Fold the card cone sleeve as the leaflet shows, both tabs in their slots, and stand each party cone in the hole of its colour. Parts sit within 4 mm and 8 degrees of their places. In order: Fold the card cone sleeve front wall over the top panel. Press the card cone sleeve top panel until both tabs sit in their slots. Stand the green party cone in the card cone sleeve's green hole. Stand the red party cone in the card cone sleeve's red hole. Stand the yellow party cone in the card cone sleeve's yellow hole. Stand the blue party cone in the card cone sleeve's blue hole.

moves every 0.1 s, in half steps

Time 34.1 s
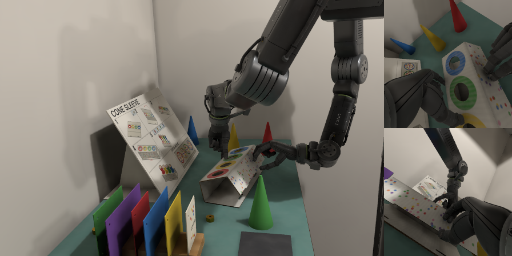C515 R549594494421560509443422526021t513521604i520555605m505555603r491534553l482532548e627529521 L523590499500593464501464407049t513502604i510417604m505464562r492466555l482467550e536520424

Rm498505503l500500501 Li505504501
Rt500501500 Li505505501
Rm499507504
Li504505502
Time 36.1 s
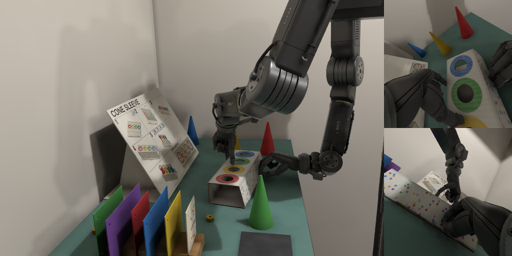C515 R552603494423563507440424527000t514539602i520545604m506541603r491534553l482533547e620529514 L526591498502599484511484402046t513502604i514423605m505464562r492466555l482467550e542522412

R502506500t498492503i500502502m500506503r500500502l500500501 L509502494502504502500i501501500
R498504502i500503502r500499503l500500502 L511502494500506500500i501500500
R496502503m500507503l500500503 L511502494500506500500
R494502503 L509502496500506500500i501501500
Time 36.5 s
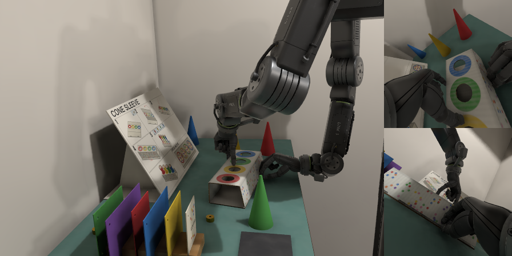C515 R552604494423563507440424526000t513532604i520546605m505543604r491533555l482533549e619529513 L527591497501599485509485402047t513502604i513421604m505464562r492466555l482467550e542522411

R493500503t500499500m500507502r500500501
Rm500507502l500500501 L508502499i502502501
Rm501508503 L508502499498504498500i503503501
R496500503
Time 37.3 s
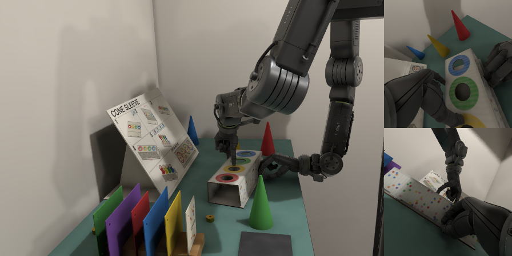C515 R552604494423563508440424527002t513532604i520547605m505546605r492533556l482533550e619529513 L528591497501599485507485401048t513502604i512418604m505464562r492466555l482467550e541522411

Rm500508503 Li504505502
Rm500508503
hold
Li505506501
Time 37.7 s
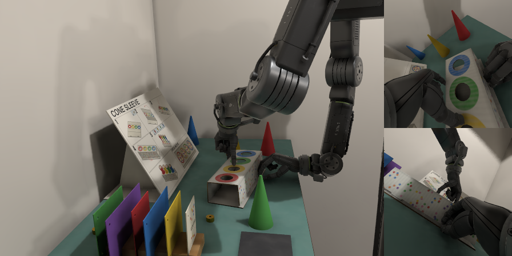C515 R552604494423563508440424527003t513532604i520548605m505547606r492533556l482533550e619529513 L528591497501599485507485401048t513502604i512418605m505464562r492466555l482467550e541522411

hold
L506502499
L504504497500502500500i504506501
R494500503 L506504497502502500500
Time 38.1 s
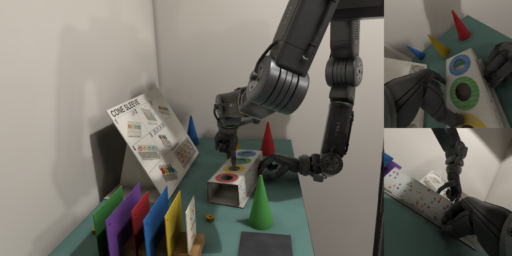C515 R552604494423563508440424527003t513532604i520548605m505547606r492533556l482533550e619529513 L527591497501599485507485401048t513502604i513419604m505464562r492466555l482467550e541522411

R493500503 L506504497504502499500i503506501
hold
R493498505
R493498505 Li502506501
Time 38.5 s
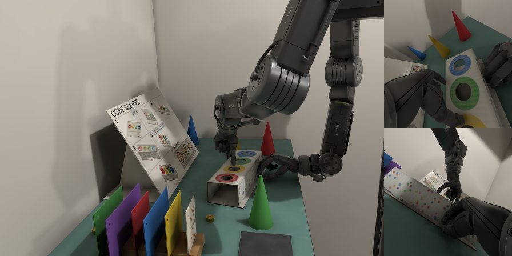C515 R551605494423563508440424527003t513532604i520548605m505547605r492533556l482533550e618529513 L527591497501599487507487401048t513502604i513419604m505464562r492466555l482467550e542522411

Rm500508502 L506504497502502500500
R493500503 L507506495508502500500t499500500
L507506495510504500500
R494498503500500500500 L507508495510504500500
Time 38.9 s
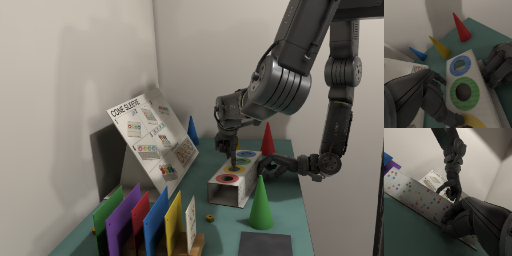C515 R551605494423564507440424527002t513532604i520548605m505545605r492533556l482533550e618529513 L527591497501599490507490401048t513503604i513420604m505464562r492466555l482467550e542522409

Rt500499501m501510503 L505508495508504500500t500499500
L505510495508502500500
L505510493508502500500t499498500
Rm501511503
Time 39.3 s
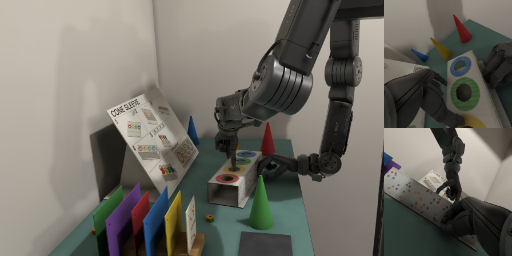C515 R551605494423564507440425527002t513532605i520548605m505545604r492533556l482533550e618529513 L527591497500600493507493401048t513503603i513420605m505464562r492466555l482467550e542522408

hold
Rt499498500m501512503 L505512495t499498500i503504500
Rm501512504
hold
R498498500 L504510497t499498500
R504496499m501512504 L502506498
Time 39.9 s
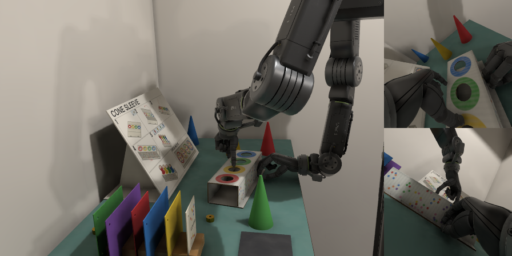C515 R551605494423564507440425527003t512532604i520548605m505547605r492533556l482533550e618529513 L528591497500600493507493400048t513503603i513420604m505464562r492466555l482467550e542522408

R511488496 L496498499t499497500i502504501
R521478492t500496501i500502501m500511503 L488486502t498498501i502504503
R524460489497500494500t500493500i500507501m499514501 L481466495t498501502i501501503
R524438489493500487500t500488500i500512500m499512498 L475446486t500504501i500497501
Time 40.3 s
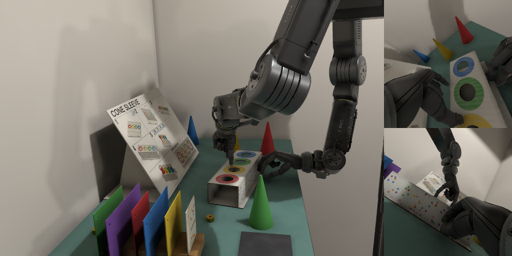C515 R554601493424565507439425527014t512528605i520550606m506560608r492533556l482533550e625529518 L525588497500600494506494400046t512502604i515422606m505464562r492466555l482467550e541521407

R514422497490500479500t500484500i500516500 L475428474502498500500i498495499
R501414506487500474500t500493500i500508500m500498498 L478412470504490499500
R485424517483500477500t500499500i500501500m500493499 L486406468508480499500
R471440528481502483500t500497500i500503500m500499499 L494406471510470498500i499495499
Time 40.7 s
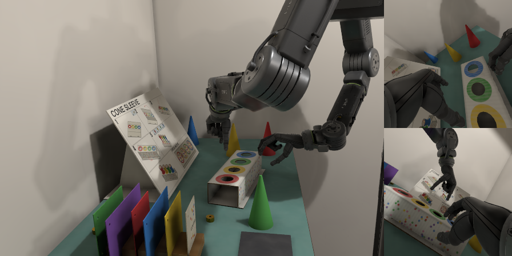C515 R555588494435576502429438533033t512517605i520562606m505564606r492533556l482533550e640525530 L521574492501600497511497401050t512505605i513420606m505464562r492466555l482467550e538517399

R462458536480504490500t500491500i500509500m500507500 L505426460512462498500t501496498i500501497
R459466540480506492500t500485500i500515500m500515500 L516454446513458495500t500492494i500507490
R457470543480506492500t501483500i500517500m500517500e503494518 L522480433513458495500t500488487i500510488
R457472543482506493500e499494516 L526494424513458495500t500489487i500509487
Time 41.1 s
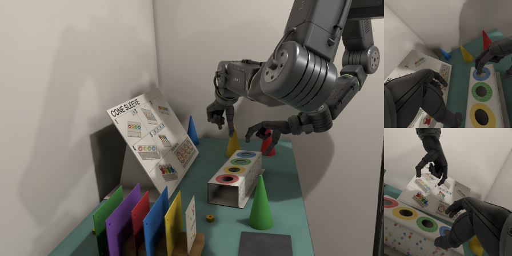C515 R547581500440580494426448542059t512504605i520575606m505575606r492533556l482533550e642523535 L523564483503600505535504406038t513496599i513427598m505464562r492466555l482467550e546516387

R457472543482508493500e493496518 L528498419514458497500t500493495i500502498
R457472543482508493500 L528500419512458498500t500498500i500503499m500500499r500500499
R458472545480508492500 L526502420512458498500t500498498i500502498m500499500r500500501
R456472545480506492500 L526502420511456496500t500500498i500501499r500500501
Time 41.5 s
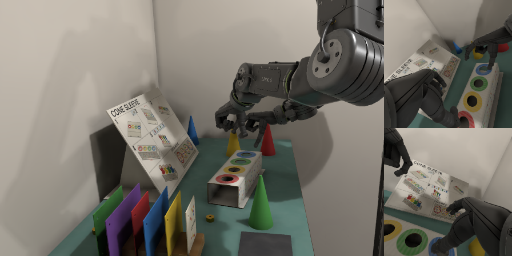C515 R540576508444582487426457552072t513497605i520582606m505582605r492533556l482533550e640522539 L527563469502599515558511419029t513490593i513432593m505464562r492466555l482467550e561511373

R456472545480506492500 L526502420513456495500t500497498i500502499m500500499r500500499l500500499
R456472545480506494500 L528502421514456497500t500499499i500501499m500501500r500500499l500501500
R458472545480508492500 L528502421512458498500r500499500l500500501
R457472543480508492500 L528502419512458498500m500500501r500500501l500500501
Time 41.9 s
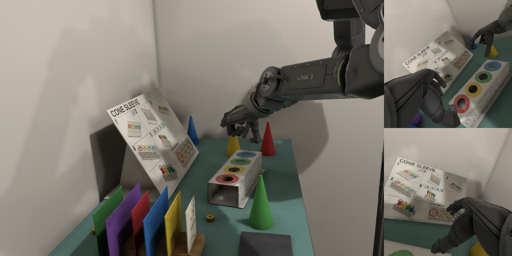C515 R531571516448582479426468559072t513497605i520582606m505582605r492533556l482533550e636521545 L532563455500597524578515439026t513488591i513433592m505464562r492466555l482467550e581504365

R457472543482506491500 L526508420511460496500
R457472543482506491500 L526518422509462496500
R458474545482506491500e458486547 L525530426508468499500
R458474545480506492500e458484547 L525540428506474499500
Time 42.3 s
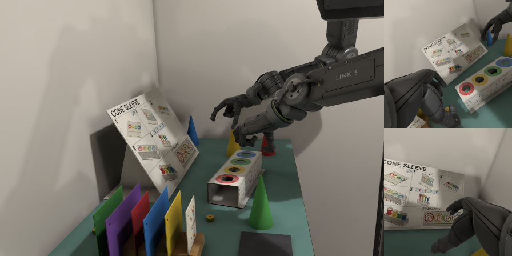C515 R524566524451582471427480565072t513497605i520582606m505582605r492533556l482533550e629520552 L536565442496595530590517460027t513488591i513433591m505463563r492466556l482467550e600497365

R464478537484506493500e464484537 L521540439504480499500
R473482528489504496500 L516532454502486500500
R483490516493502497500 L509520474
R491494508496502499500 L506512487500496500500
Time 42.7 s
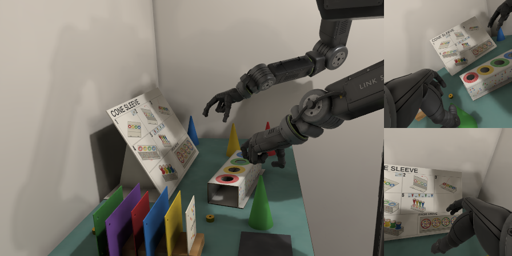C515 R518563529453581466428488569072t513497605i520582606m505582605r492533556l482533550e624517557 L539571433493595532593517469027t513488591i513433591m505463563r492466556l482467550e608494368

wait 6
L500500500
hold
hold
Li500500501
Lt500502504i500496506m500500505
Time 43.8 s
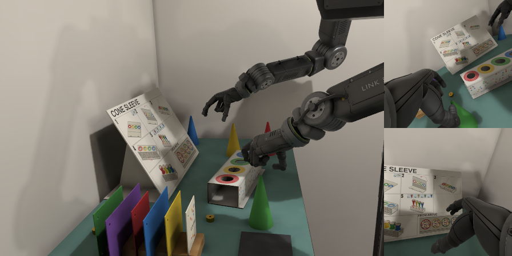C515 R518563529453581465429489569072t513497605i520582606m505582605r492533556l482533550e624517558 L539572432493595532594517470027t513488591i513433592m505463563r492466556l482467550e609494368

Lt501509511i502488512m499494522
L500500502t499516512i504481511m499472538
Lt499519508i504482505m500453536
L500500500t501514503i503489501m501457521
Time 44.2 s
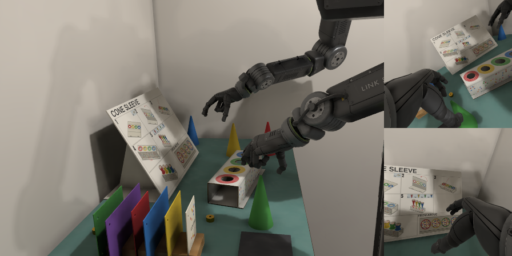C515 R518563529453581465429489569072t513497605i520582606m505582605r492533556l482533550e624517558 L539572432493595532594517470062t513503603i516414604m505441600r492466556l482467550e609494368

Lt501507501i502499501
Lt500502500i503503502m500486500
Lt499501500i503501501
hold
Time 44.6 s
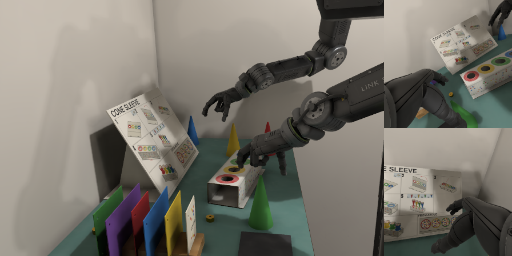C515 R518563529453581465429489569072t513497605i520582606m505582605r492533556l482533550e624517558 L539572432493595532594517470080t513510604i519412605m505412606r492466556l482467550e609494368

hold
L500508498t500491501i500505500m500506499
L497520496500498500500t500487501i500511500m500511499
L497536494500496500500i500511500m500511500
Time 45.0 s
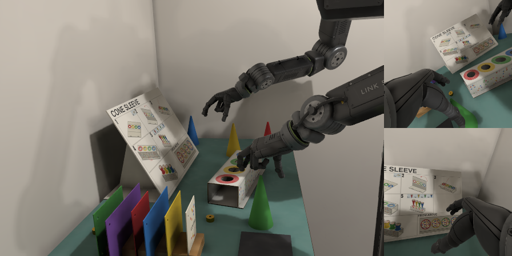C515 R518563529453581465429489569072t513497605i520582606m505582605r492533556l482533550e624517558 L538574432493595532594517470070t513502604i520421607m505418605r492466556l482467550e609495369

L495548495m500512501
L497558494t500494500i500507499m500513500
L498558498t499488500i500514500m500516500
L500548500t499488498i500512500
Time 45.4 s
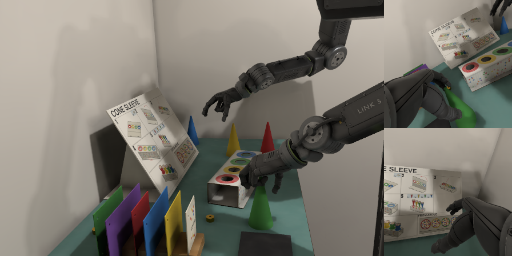C515 R518563529453581465429489569072t513497605i520582606m505582605r492533556l482533550e624517558 L538585431492595532594517471044t513491605i520433606m505434605r492466556l482467550e608501373

L502532500t500505499i500501500m500501500
L502518500t500503499i500501500m500502500
L502508500t500499500i500505500m500505500
L500504500t500496500i500505500m500505500
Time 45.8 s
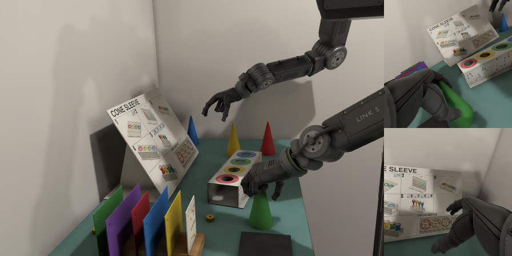C515 R518563529453581465429489569072t513497605i520582606m505582605r492533556l482533550e624517558 L538588431493595532594517471039t512490605i520438606m505439605r492466556l482467550e607503375

L500502500t500495500i500506500m500505500
L500502500t500494500i500506500m500505500
L500502500m500505500
L500502500t500495500i500506500m500505500
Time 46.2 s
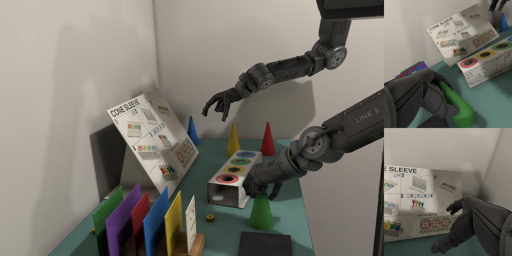C515 R518563529453581465429489569072t513497605i520582606m505582605r492533556l482533550e624517558 L538589431492595532594517471027t513484605i520444606m505445605r492466556l482467550e607503375

L500502500t500494500i500506500m500505500
L502502500t500499500i500506500m500501500
L502504500t500496499i499502499m500502499
Lt500491498i499503498m500504498r500500499l500500499
